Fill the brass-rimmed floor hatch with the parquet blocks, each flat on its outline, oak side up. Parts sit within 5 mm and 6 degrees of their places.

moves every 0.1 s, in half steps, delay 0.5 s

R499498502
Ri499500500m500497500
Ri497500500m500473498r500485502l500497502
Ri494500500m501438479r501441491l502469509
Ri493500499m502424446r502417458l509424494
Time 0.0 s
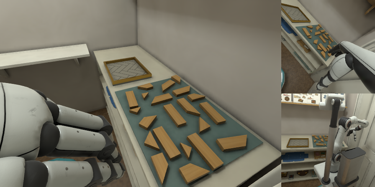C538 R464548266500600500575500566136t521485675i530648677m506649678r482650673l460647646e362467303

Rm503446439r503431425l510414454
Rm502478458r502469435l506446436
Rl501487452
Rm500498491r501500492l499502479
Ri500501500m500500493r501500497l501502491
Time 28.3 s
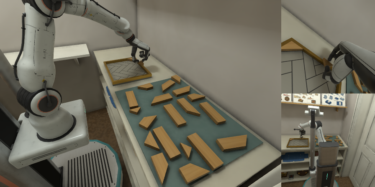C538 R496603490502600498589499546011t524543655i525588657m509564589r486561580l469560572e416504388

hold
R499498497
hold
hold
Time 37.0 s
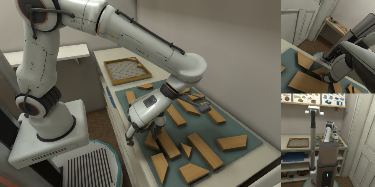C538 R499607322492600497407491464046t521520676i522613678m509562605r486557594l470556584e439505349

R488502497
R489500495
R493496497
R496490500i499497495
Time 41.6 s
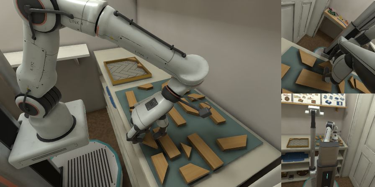C538 R503609322501600499404501474020t524537655i524595657m509563597r486559586l470557578e438505348

Rt501511496i502489496m500501498r500501498l500501498
R499496502
R508490512500492500500t501512496i502488495m500501497r500501498l500501498
R517482527500482500500
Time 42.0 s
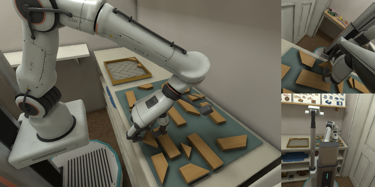C538 R504608322501600499404500474020t524537655i524595657m509563593r486559583l469558575e438505348

R529478549500468500500
R540478569500456500500t502512496m500500499r499501498
R548486590500446500500
R547494603500442500500
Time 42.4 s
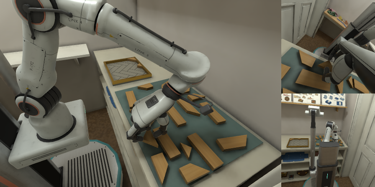C538 R504607323501600499404501471021t523537655i524595657m509564591r486560581l469559574e438505349

R544498610501438498500
R539498612501438498500
R532498618501438498500
R526498622502438496500
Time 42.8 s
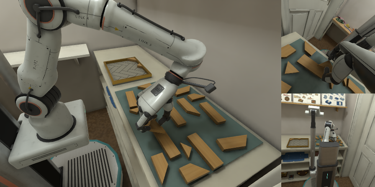C538 R514603341500600500421500439021t524537655i524595657m509564589r485561580l469559572e439505356

R520498622502440496500
R514498626503438497500
R508498629503438497500
R499498630503438497500
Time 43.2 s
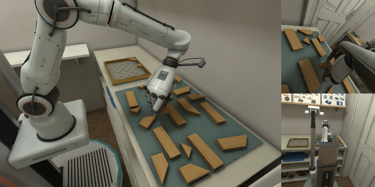C538 R522603366499600499457499410021t524537655i524595657m509564589r485561580l469559572e439506366

R491498633503438497500
R484498633503438497500
R477496634503438497500
R472498632503440497500
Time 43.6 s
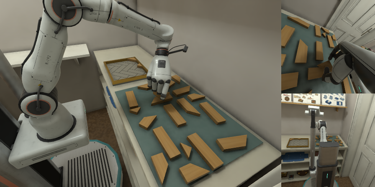C538 R525603390500600499496499400021t524537655i524595657m509564589r485561580l469559572e435507376

R461498636503438497500
R455498631503440497500
R452496623505442498500
R452498606504450500500
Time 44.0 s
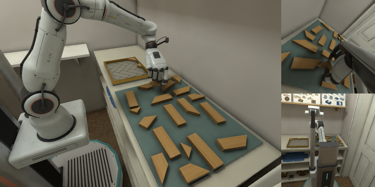C538 R522603423501600499547499412021t524537655i524595657m509564589r485561580l469559572e429506383

R461504577504462500500
R472512549504474500500
R486514522
R496514505
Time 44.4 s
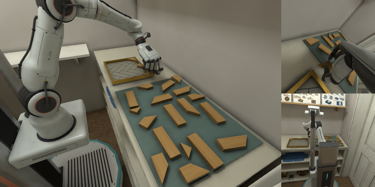C538 R514603448502600499577498436021t524537655i524595657m509564589r485561580l469559572e423506389

R499510497
R500506496
hold
hold
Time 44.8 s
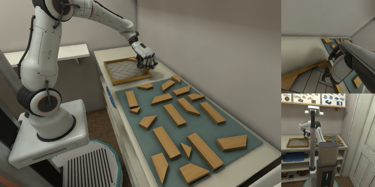C538 R507606461502600500588498453021t524537655i524595657m509564589r485561580l469559572e420506391

hold
hold
hold
R502498496
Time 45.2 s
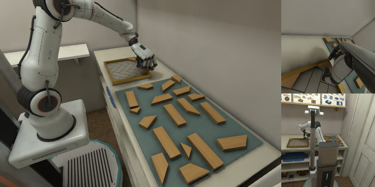C538 R507607461502600501588499453021t524537655i524595657m509564589r485561580l469559572e420506391

hold
R500498496500498500500
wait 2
R499500497
R499502497503500499500
R497504497
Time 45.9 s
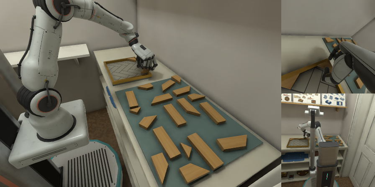C538 R508607461502600501588499453021t524537655i524595657m509564589r485561580l469559572e420506391

R497504497501500498500
R499508497
R499512497
R499514497
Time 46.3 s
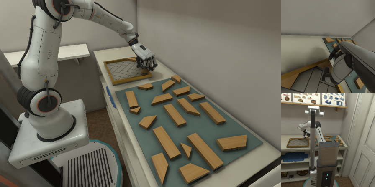C538 R508608461502600501589499454021t524537655i524595657m509564589r485561580l469559572e420506390

R499512497
R502510496
R504506495
hold
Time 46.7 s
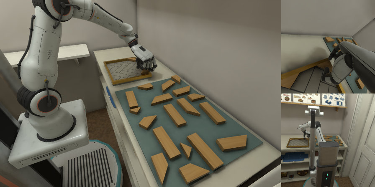C538 R507610461503600502589499454021t524537655i524595657m509564589r485561580l469559572e420506391

R503498497
hold
hold
Rt501509497i501491496
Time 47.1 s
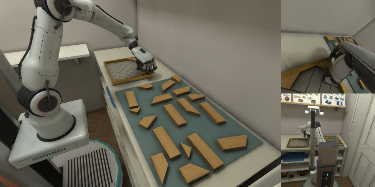C538 R508613460502600502589499454021t524537655i524595657m509564589r485561580l469559572e421507391

Rt500503499i500497499
Rt500499500i500501500
Rt500499500i500502500
Rt500498500i500503500
Rt500497500i500503500
Rt499496500i499504500m500500501r500500501l500500501
Rt500498500m500499507r500500504l500500504
Rm500497510r500499506l500499505
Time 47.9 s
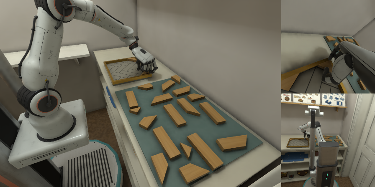C538 R508613460503600502589499454022t523536655i524595657m509564589r485561580l469559572e421507392

Rt500501499i500500499m500498511r500498505l502497508
R499496497m500500508r501495506
R499492497m500501505r501496506l501499503
R499486497m500500503r500499506l500500503
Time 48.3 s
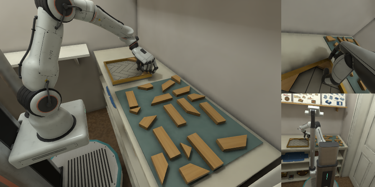C538 R508613460503600502589499454028t523532655i523600657m509563594r485561582l468559575e421507392

R499478497m500500502r500500503
R499474493r500501502
R500476474500510500500l501499501
R505482448499522502500r500501501l501499501
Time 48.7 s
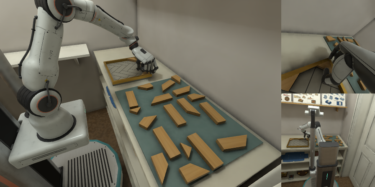C538 R508612460503600502589499454027t523533654i523600656m509562604r486556590l469556581e421507391

R508490410501536503500
R506496379500550504500
R499498371498556504500
R494500376497556503500
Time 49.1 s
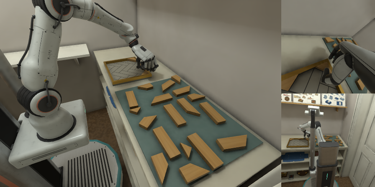C538 R509607457503600502586499449027t523533654i523600656m509562605r486557593l470556584e420505389

R492504403497544503500
R492510433497530503500
R494512467495516502500
R498512488
